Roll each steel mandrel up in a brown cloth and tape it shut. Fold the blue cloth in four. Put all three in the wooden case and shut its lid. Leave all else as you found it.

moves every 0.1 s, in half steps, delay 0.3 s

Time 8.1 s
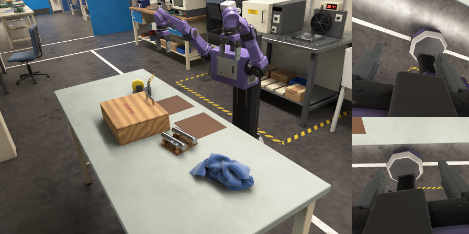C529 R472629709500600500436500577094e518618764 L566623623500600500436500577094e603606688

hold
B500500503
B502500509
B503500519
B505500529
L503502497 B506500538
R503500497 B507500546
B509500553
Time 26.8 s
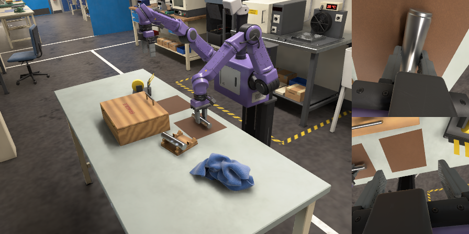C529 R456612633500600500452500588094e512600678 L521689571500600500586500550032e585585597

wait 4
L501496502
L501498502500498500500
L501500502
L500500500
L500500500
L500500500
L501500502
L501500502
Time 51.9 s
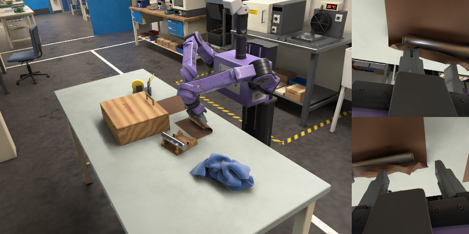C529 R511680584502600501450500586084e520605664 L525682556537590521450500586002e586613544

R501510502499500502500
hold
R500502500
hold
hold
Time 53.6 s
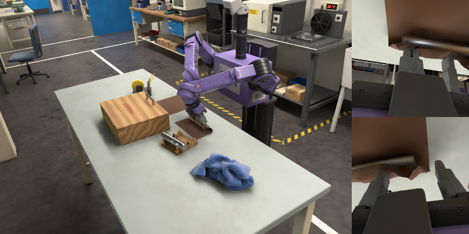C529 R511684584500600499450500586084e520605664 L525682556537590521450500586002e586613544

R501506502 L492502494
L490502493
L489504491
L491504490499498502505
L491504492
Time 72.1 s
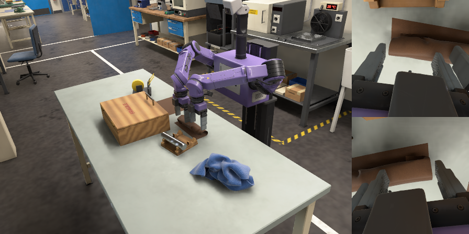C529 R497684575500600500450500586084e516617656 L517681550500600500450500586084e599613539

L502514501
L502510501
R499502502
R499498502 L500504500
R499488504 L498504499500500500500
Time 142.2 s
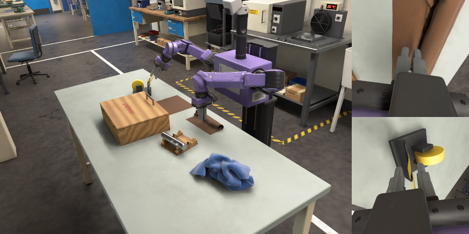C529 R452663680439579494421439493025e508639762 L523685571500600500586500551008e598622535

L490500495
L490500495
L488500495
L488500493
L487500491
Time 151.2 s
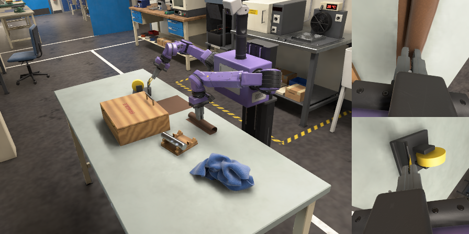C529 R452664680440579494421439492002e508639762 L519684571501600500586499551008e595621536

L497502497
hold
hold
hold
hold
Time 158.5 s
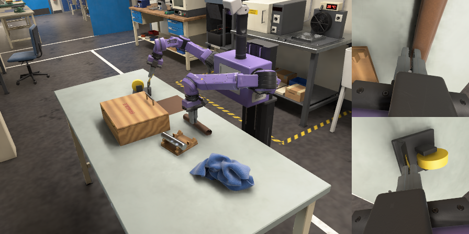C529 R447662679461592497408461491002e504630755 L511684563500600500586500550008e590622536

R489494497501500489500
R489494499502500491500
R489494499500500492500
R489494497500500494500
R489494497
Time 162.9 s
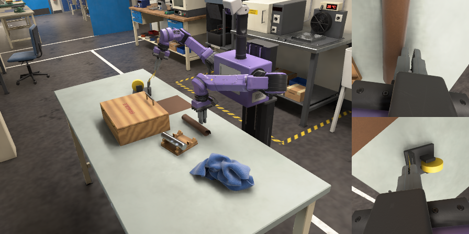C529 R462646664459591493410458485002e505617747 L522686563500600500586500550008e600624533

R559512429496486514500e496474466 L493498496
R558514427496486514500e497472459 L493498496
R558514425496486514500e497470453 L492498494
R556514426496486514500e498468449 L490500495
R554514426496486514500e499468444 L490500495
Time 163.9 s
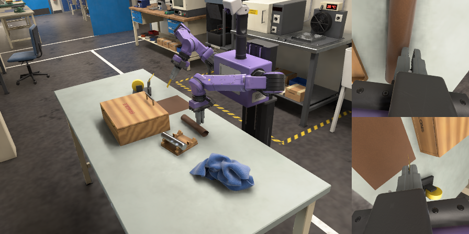C529 R486652633443580480425440473002e504604727 L519685561500600500586500550008e598624534

R533512441496492509500 L485504492504498493500
R532514439496494507500 L485504490505500490500
R532514439496494507500e509486435 L483504490507500488500
R532516437496494507500e508490433 L482506488507500488500
R531516435495494510500e510492433 L482508488509500487500
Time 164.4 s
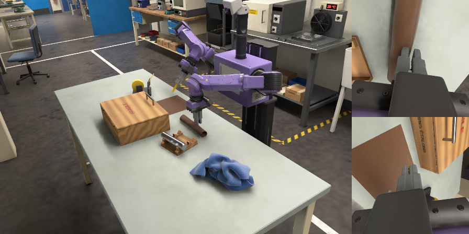C529 R494654620439575474431434470002e505599714 L516684560503600502586496551008e594623535

R531516435495494510500 L485508490509500487500
R533516434495494510500 L485508490509500487500
R534516436496494507500 L485510490506500486500
R532518437496494507500e519500434 L485510490507500488500
R530516437496494507500e519504436 L487510491507500488500
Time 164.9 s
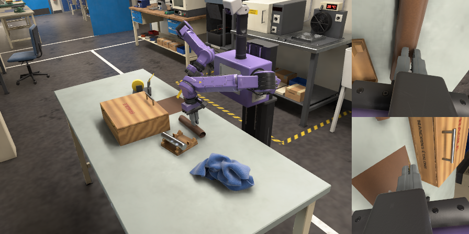C529 R501658606435570469437428470002e508596699 L512684558512599508585486550008e588623537

R531518439494494508500e519506436 L487510491507500488500
R531516439494494508500e522506440 L487512491507500488500
R529516442496494507500e523506441 L487512491505500490500
R526516445496494507500e524508445 L490512493505500490500
R525514449496496507500e525510449 L490512493505500490500
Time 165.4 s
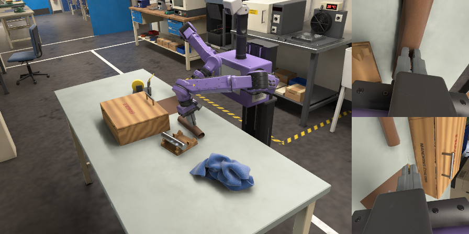C529 R508661593433565465442424470002e513597685 L509684556520597512584476549008e581624540

R524514452496496507500 L491512492505500490500
R521512457497496505500 L491512492504500493500
R518512462497496505500 L492512494502500493500
R517510464497496505500 L495512495503500495500
R514510469 L495512495503500495500
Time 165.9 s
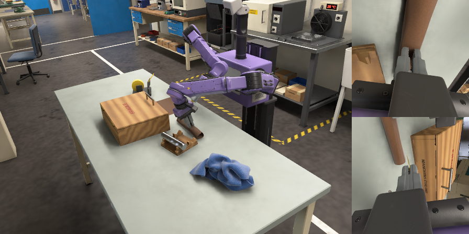C529 R513664583430561461447420471002e518599674 L507685555527595516582469548008e575625543

R512508476499498502500 L495512495503500495500
R507506481499498502500 L495512495503500495500
R505504488 L496512495
L497512497501500496500
L497512497501500496500
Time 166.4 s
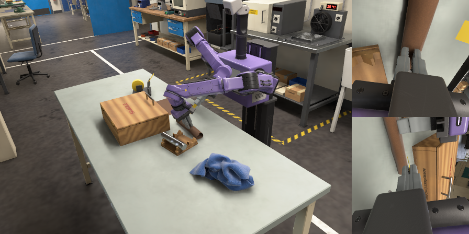C529 R516666577430558459450419471002e522600668 L505685554530594518580465548009e572626544

hold
hold
hold
hold
R497502497
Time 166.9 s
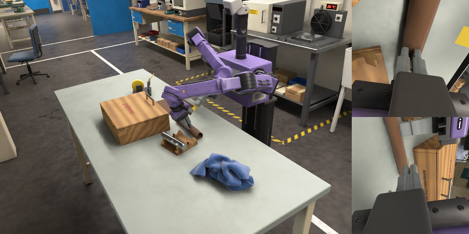C529 R517666576430558459450418471002e522600668 L505685553533593519580462547009e570627546

R496504493e494508493
R493506490
R492508488
R492508488
R492508488
R492508488
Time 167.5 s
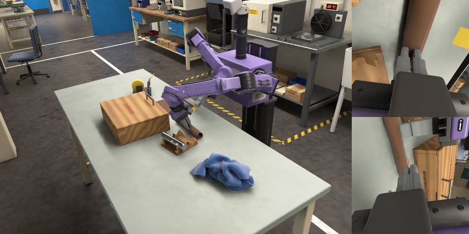C529 R516667575430558459450418471002e521602667 L505685553533593519580462547009e570627546

R492508488
R492508488
R492508488
R492508488
R492508488
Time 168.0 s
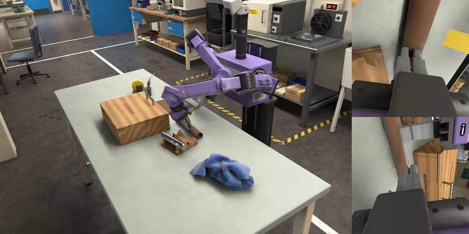C529 R514669572430558459450418471002e521603665 L505685553533593519580462547009e570627546

R492508488
R492508488498500501500
R492508488
R491508490
R491508490
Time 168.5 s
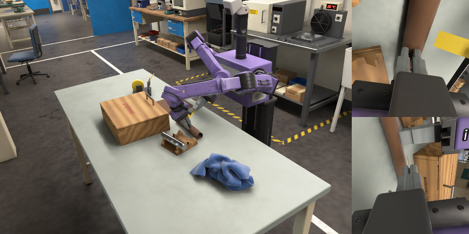C529 R513670570429558459450418471002e521605663 L505685553533593519580462547009e570627546

R491510490
R492510488
R492508488
R492508488
R493508490
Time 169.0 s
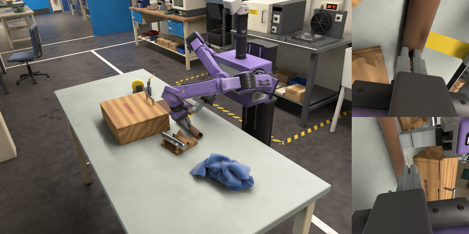C529 R511672568429557458450418472002e521606662 L505685553533593519580462547009e570627546

R491510490e493512491
R491510490
R491510490
R491510490
R491508490
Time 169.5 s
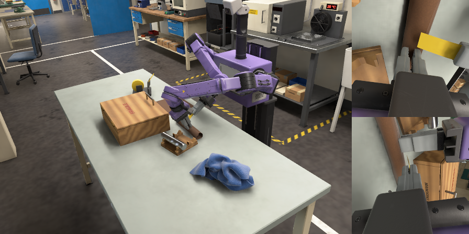C529 R510674566429557458450418472002e520608660 L505685553533593519580462547009e570627546

R491510490
R491510490
R491512492
R491510492
R490510493
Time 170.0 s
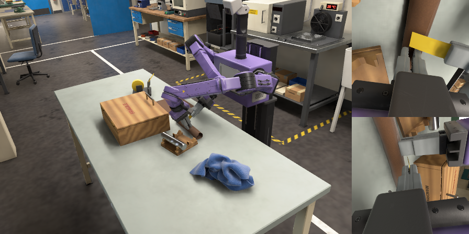C529 R508675564429557458450418472002e520610659 L505685553533593519580462547009e570627546

R490510493
R490512495
R492512494
R496512495
R499512498501500502500
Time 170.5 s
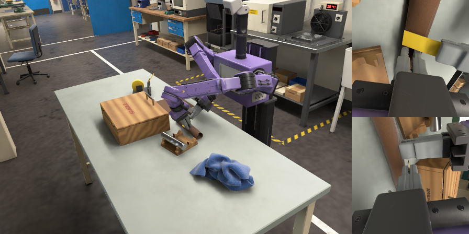C529 R506678563429557458450418472002e520611658 L505685553533593519580462547009e570627546

R500510500e493512496
R500510500499500502500e487516498
R500508500e483518499
R500506500499500502500e487514499
Re491510498
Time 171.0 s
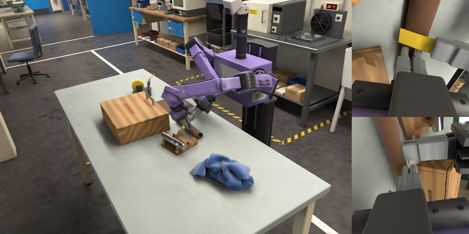C529 R506680562429557458451418472002e519613657 L505685553533593519580462547009e570627546

hold
hold
hold
R502506499
R504510501499500502500
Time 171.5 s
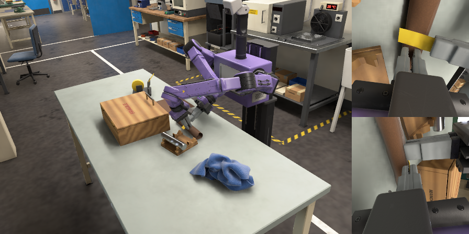C529 R506680563428556458452417472002e517615656 L505685553533593519580462547009e570627546

R504514501497500505500
R502514501497500505500
R502514499497500505500e500508494
R500512500497500505500e495514495
R500512500497500505500e490518495
R499512498497500505500e489518497
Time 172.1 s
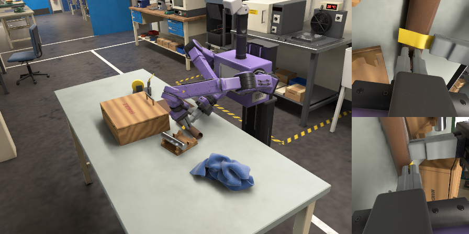C529 R507683563427553457454415474002e518616655 L505685553533593519580462547009e570627546

R499512498e493514496
R497512497
R497510497
R497508497
R495508497
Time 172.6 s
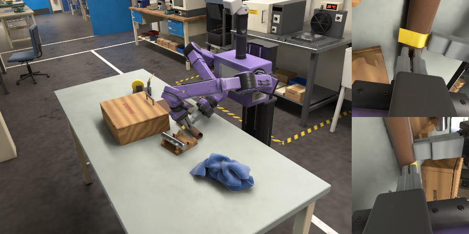C529 R507685563425550456457413475002e516619654 L505685553533593519580462547009e570627546

R495508497
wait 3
R493508496
R492510494
R490510495
R490512495
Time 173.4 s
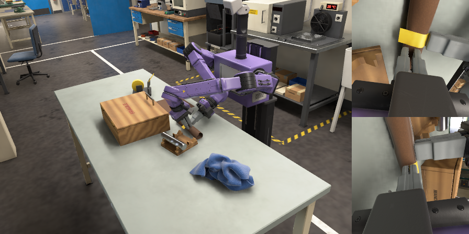C529 R507685563425549456457413475002e517619654 L505685553532593519580462547008e570627546

R488512493e487516499
R497502497500500500500e500500500 L497502497
R498504499
hold
hold
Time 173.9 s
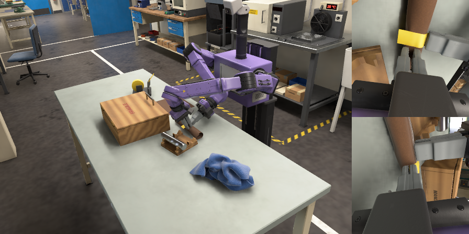C529 R507685563425549456457413475002e516620654 L505685553532593519580463547008e570627546

hold
hold
hold
hold
hold
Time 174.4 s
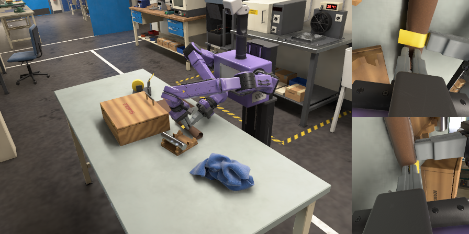C529 R507685563425549456458413476002e517619654 L504685553533593519580462547008e570627546

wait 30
R498506501501500498500 L498500499
L496498499
L494496500
L492494502
L489494505
L484498509502500499500
L480500516501500498500
L476504519503502497500
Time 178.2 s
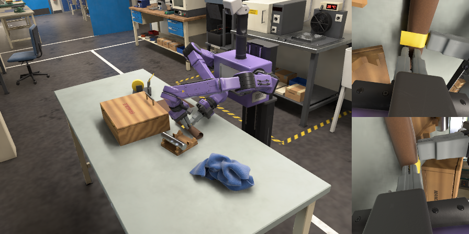C529 R507686563425550456457413475002e516619654 L504684553533593519580462547008e569627547

L479504521
L482504516501500498500
L491504511
L495506505
hold
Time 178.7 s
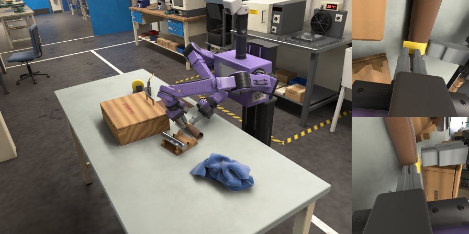C529 R507686563425550456457413475002e516619654 L499684557534592520579460546008e564628551

L500506500
hold
hold
L500500500
L500500500
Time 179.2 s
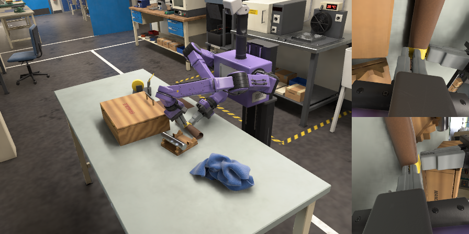C529 R507686563425550456457413475002e516619654 L499685558535592520579460547008e563628551

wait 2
L500502500
L500506500
L502508501
L502510501
L502510501
L502510501
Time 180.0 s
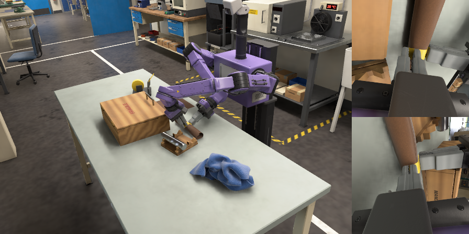C529 R507686563425550456457413475002e516619654 L499686558535592520579460547008e564628551

hold
L500508500
R495502497
hold
hold
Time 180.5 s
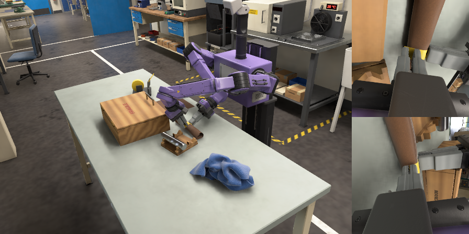C529 R507686563425550456457413475002e516619654 L500686558534592521579460547008e564628551

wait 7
R498502499500500500513
hold
R502500501
R505496503500500500497
R505496505500500500493
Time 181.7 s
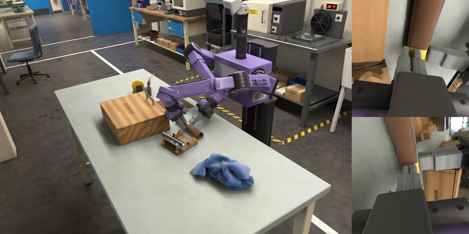C529 R507686563425550456457413475015e516619654 L499686558535592521579460546008e564628551

R505496503500500500504
R507498504
R512496505
R515496508
R517492510500500500503
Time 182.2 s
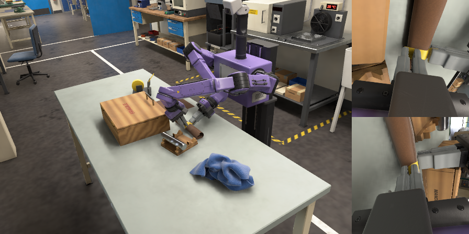C529 R508685564425550456457413475015e517618655 L499686558535591521579460546009e564628551

R521484515
R526476520
R527470521
R524470520e504480513
R515478515
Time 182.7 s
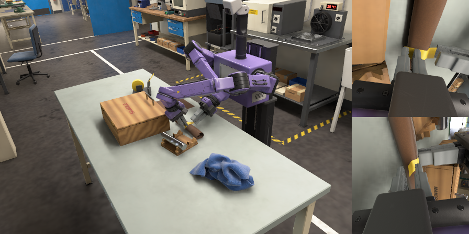C529 R512683566425550456457413475018e518615656 L499686558535591521579460546008e564628551

hold
hold
hold
R500496506501502498503 L498502501
R502490516500504492500 L498496499500500500503
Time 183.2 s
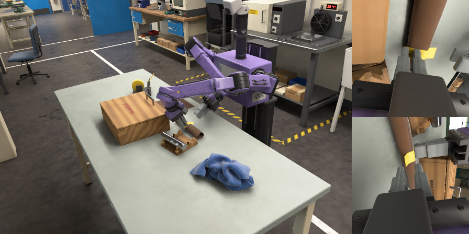C529 R516678569425550456457413475018e519612658 L499686558535591521579460546008e564628551

R502480530498506486500 L495492497
R504470545496510478500 L495488497500500500508
R505464561496514472500 L498484501497502505500
R506460571495516468503e465468566 L504482505495502510512
R504460578495518466500e461472574 L509482508490500515500
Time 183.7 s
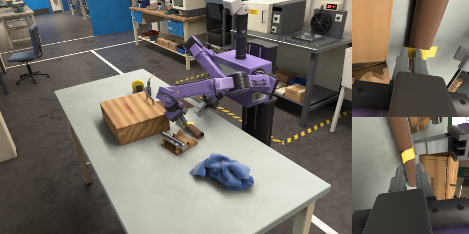C529 R516676572427553457452416477021e517609662 L499686558535591521579459546020e563628551

R502462579495520466500e462476579 L513482509487500520508
R500468579495520466500e468478578 L513486509486500525500
R497476576497520468500e471484575 L513488509484500525503
R494486573496522470500e474488570 L510494507484500525500
R489494570496524472500e475494565 L508500506486500525500
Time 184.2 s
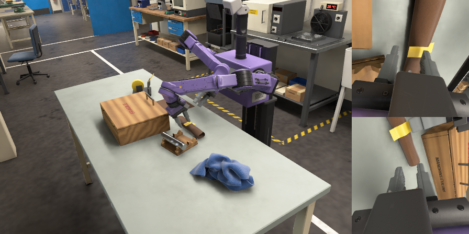C529 R517668588436568463431429487024e509603678 L500682559526595515582470548040e571623547

R487498570496524472500 L505506505488500522500
R485498571497526474500 L505508505488500522500
R483498573499528473500 L505508503490500517500
R482498576498530471500e483504571 L505504503492500515503
R483500578498532471500e482508576
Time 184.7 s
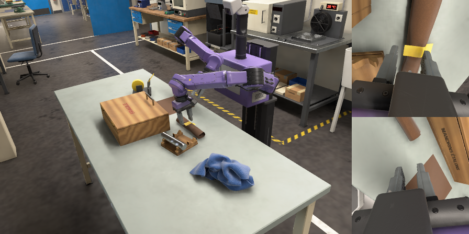C529 R515666603447579469417445502024e504602693 L502682560508600504586491550043e581620542

R481500578498534471500e485512577 L501502502
R479500579498534471500e489512578
R477500579498534471500e491516579
R477500579499534473500e494518581
R477500579501536473500e498520580
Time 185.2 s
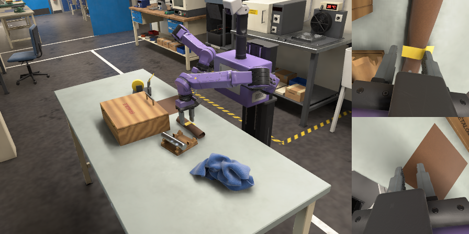C529 R511665619458588478410463523024e501603709 L503683561500600500586500551046e584620541

R476500577501536475500e501522577
R476502577501534475500e503526576
R476502576502532477500e504528574
R475500574502532479500e508530571
R474500570503530480500e508532564
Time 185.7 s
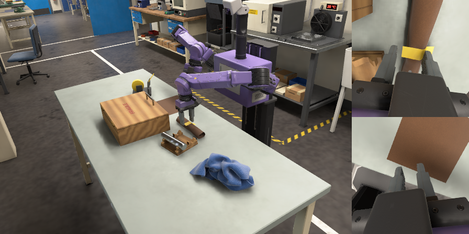C529 R506665636472595485413481546024e500608727 L503683561500600500586500551046e584620541

R473500566503528482500
R472500564503526482500
R471502560502524485500
R469504561503522489500
R469506559505522490500
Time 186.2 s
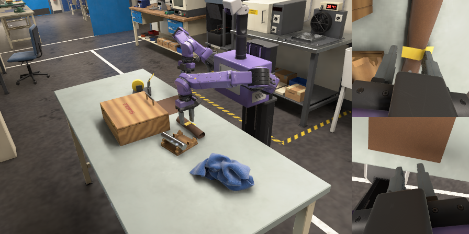C529 R501665651484598491423494564024e502614741 L503683561500600500586500551046e584620541

R467510559505520490500
R465512560505520490500
R463516560505520490500
R463520560505520490500
R466522557506518492500e505546532
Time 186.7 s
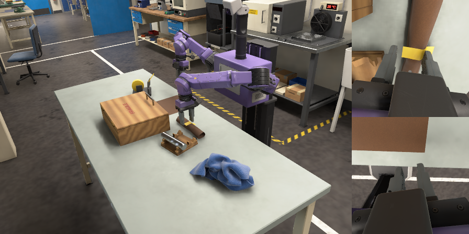C529 R494666664492600494434499575024e505622751 L503683561500600500586500551046e584620541

R467522553506516492500
R471520546505514495500
R474518539505512495500
R481514528503508497500
R487510520501506498500
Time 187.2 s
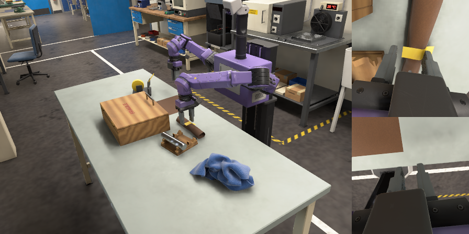C529 R487670676498600498444500583024e506631758 L503683561500600500586500551046e584620541

hold
hold
hold
hold
hold
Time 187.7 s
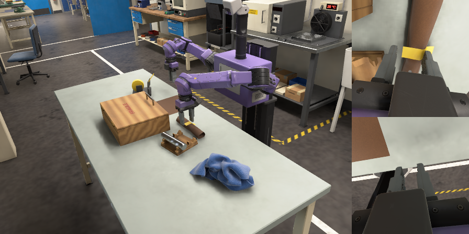C529 R484673681501600499449501586024e507634760 L503683561500600500586500551046e584620541

hold
R501498502
hold
hold
R502500499
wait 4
L507500504
L515500508500500500497
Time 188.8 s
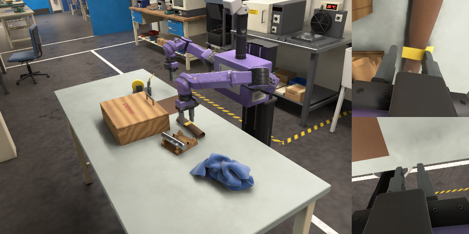C529 R484673681500600500449501586024e507634760 L503683561500600500586500551046e584620541

L527500515
L535500519
L535500519
L530502516e520504490
L520504511e514506492
L512508507
